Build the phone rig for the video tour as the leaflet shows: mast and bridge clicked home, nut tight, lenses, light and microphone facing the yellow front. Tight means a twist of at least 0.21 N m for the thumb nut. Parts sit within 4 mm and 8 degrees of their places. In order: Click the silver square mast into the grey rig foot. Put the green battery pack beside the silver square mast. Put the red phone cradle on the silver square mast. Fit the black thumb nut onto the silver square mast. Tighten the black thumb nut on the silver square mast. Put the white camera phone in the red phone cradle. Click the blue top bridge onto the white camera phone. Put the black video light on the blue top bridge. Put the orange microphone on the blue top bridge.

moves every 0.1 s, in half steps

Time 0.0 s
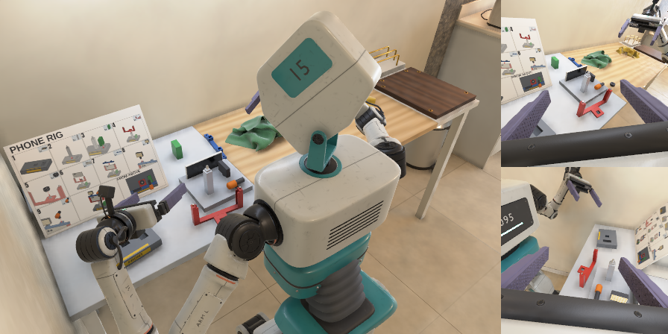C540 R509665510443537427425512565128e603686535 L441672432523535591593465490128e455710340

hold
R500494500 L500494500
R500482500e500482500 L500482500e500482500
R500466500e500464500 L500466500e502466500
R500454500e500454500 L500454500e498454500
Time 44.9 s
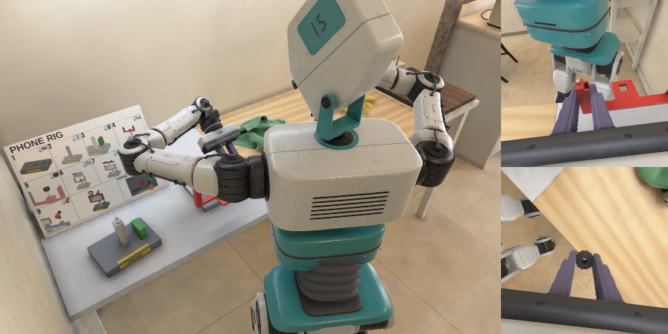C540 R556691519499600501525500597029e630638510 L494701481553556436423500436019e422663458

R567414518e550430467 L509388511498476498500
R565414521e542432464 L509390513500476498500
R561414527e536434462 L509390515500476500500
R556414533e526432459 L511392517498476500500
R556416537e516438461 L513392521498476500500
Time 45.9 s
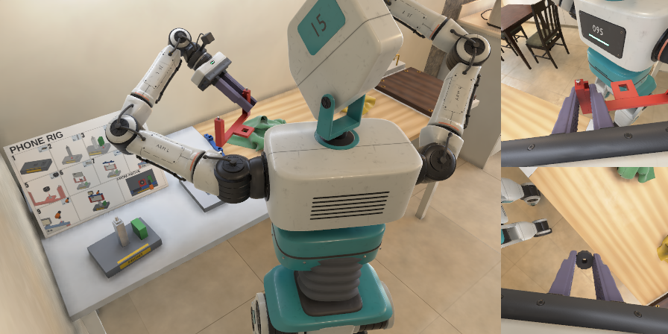C540 R587645539499600499525501597029e638604491 L501642492576555467460500408019e421643457

R528442544e460468490 L526402545500476498500
R517468525e474486499 L529406552500476500500
R506490508 L535412560498476500500
L540422568498476498500
L544432574500474498500
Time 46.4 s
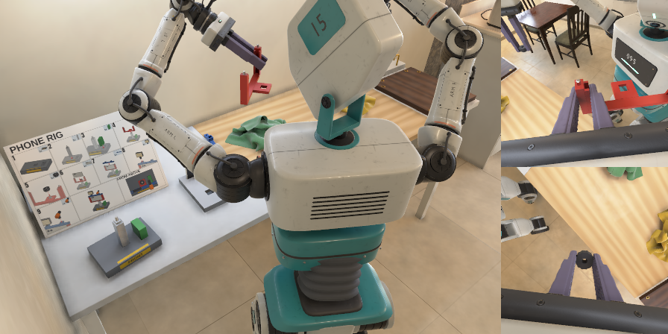C540 R591636544500600500525500597029e632599490 L510617507582555484481500402019e430630467

L550446585500474500500
L553460591500474500500
L557476597500474500500
L557488599500474500500
L557498601500474498500
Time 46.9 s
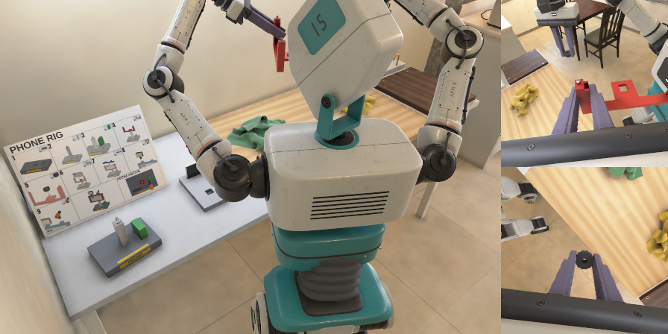C540 R590637544500600500525500597029e632599490 L524607531583555503504500400019e445619477

L555504601502474498500e553480527
L555510601502474500500
L555516599500474500500
L555528597500476498500
L551540597500476498500
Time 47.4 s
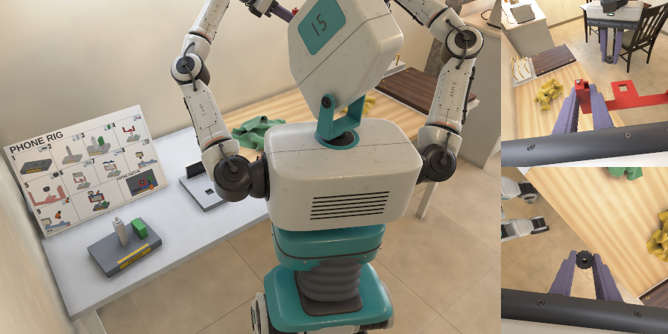C540 R591637544500600500525500597029e632600490 L540610558580555522527500404019e462616485

L545552590500474500500
R500500500 L542564582500474500500
L536580570500476500500
L529592560500476500500
L520600547500476500500
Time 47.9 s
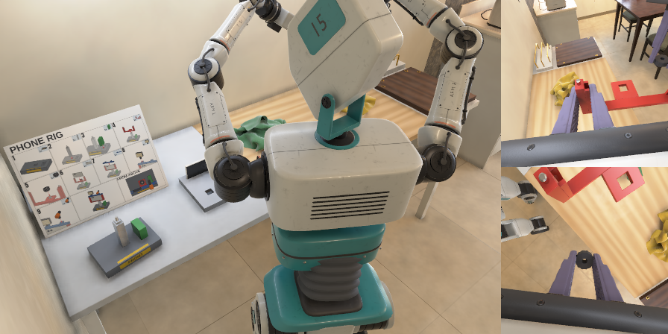C540 R590637545500600500525500597029e632600490 L551629579573555541549500413019e469622491

L514604537500476498500
L509608526500476498500e472526501
L505608518500476500500
L501598510498480500500
L500582506498484500500
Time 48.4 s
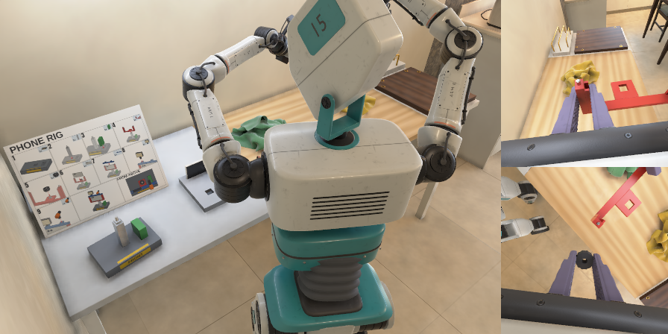C540 R591637545500600500525500597029e632600490 L554656586562554557567500426019e463628491

L498548502
L498516498
hold
L500500498
hold
B500500505
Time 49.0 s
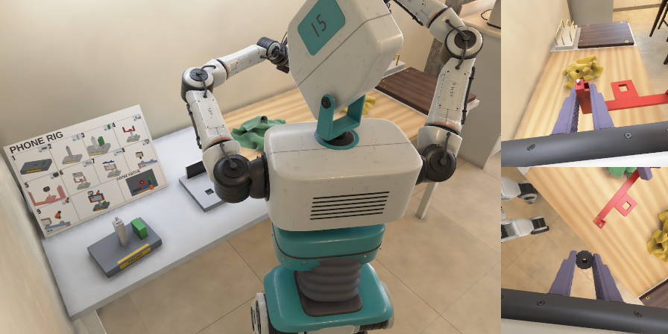C540 R590637545500600500525500597029e632600490 L553662586560555558570500428019e463629491

B500500513
B500500522
L496498500498500498500 B500500531
R498500500 B500500540
R498500500502498500500 B500500547
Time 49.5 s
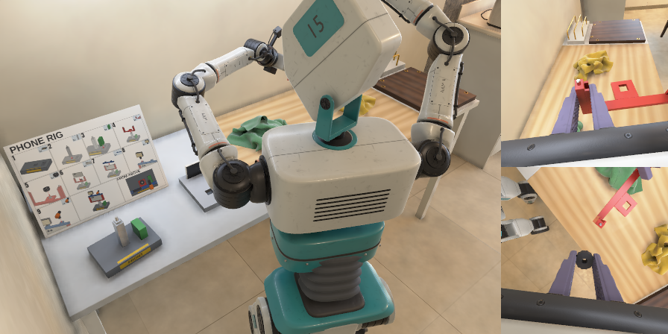C540 R578637548500600500516500599029e625600497 L537662586554555563576500435019e456629482

L498498498 B500500554
R498498500 B500500561
B500500567
L498500500 B500500572
B500500576
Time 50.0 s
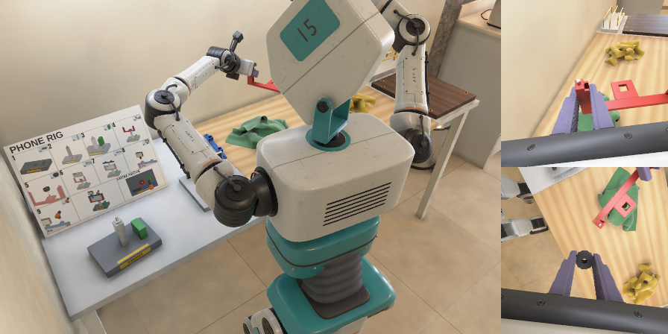C540 R546637551499600501491499600029e604600512 L497662578538555575589500455019e443629458

L500498498 B500500579
L500498498500498500500 B500500580
B500500581
B500500581
B500500580
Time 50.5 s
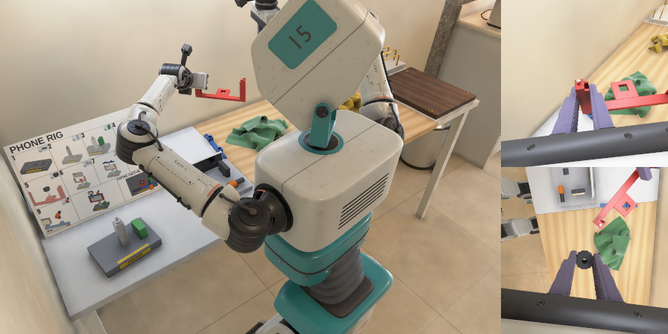C540 R506637543499600500462499592029e572600524 L451662554513555583599500485019e435628423

L500498498500500498500 B500500577
B500500574
B500500570
B500500565
L502500502 B500500559
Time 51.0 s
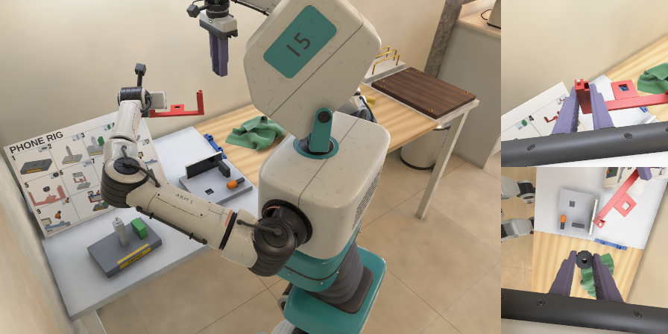C540 R473637526499600500438499578029e542600526 L417662521490555583599500512019e438628392

B500500552
L502498502 B500500544
B500500536
R502500502 B500500527
L502498502 B500500518
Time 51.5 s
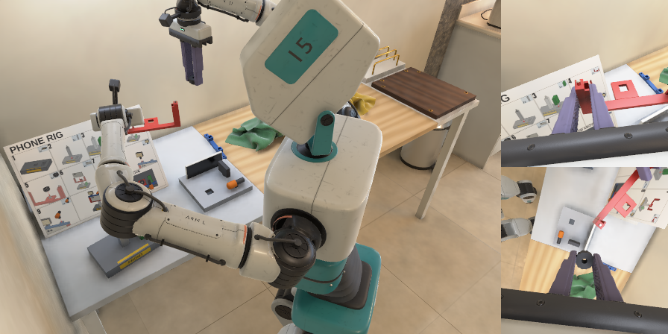C540 R457637512499600500426499568029e525600523 L402662500477555581596500527019e443628375

B500500509
R502500502 L502500502 B499500507
B496500516
R500498498 B493500532
R500498494 L500496494 B490500548
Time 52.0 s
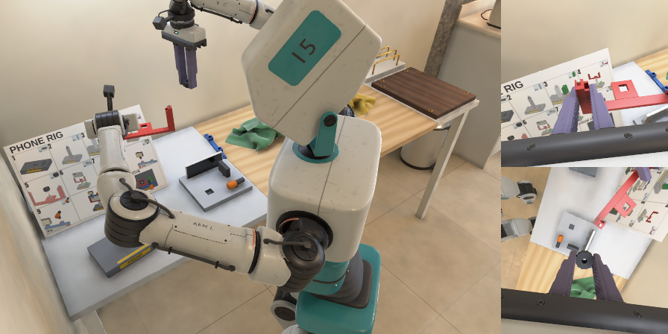C540 R453637506499600500422499563029e520600521 L399663490472555579594500534019e447628368

B488499559
R500500498 L500498496 B486499566
R500500500 B485499569
B485499568
B487499562
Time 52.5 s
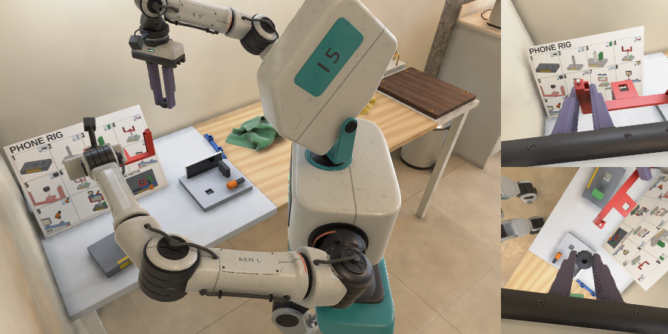C540 R441637477499600500409499542029e503600508 L393662448454555570583500555019e470628342

B489499552
B492500539
B495500524
R500500502 L500500504
R500500504 L500500506
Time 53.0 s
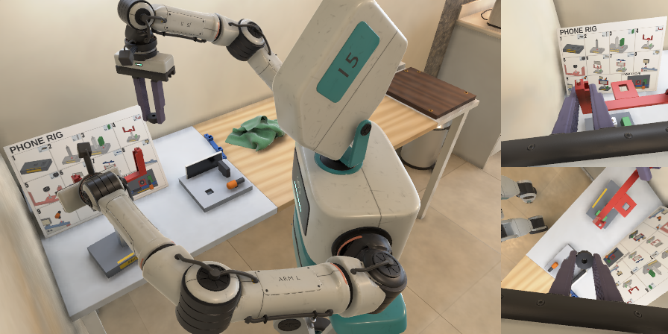C540 R438637461499600500405499530029e495600500 L394662427445555563576500566019e484629331

hold
hold
hold
R488522501500492500500 L500520494
R476546505500484500500 L501546490500498500500
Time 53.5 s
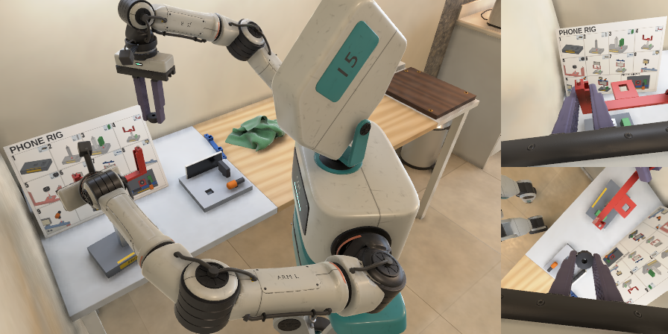C540 R437638462499600500404499528029e495600501 L394664428445555563576500565019e483629331

R464566508500480500500 L499568484
R460574508500476500500 L499574480502498498500
R456582508500472500500 L501578480502498498500
R454586508500470500500 L501572482
R453586510500472500500 L501560488500498500500
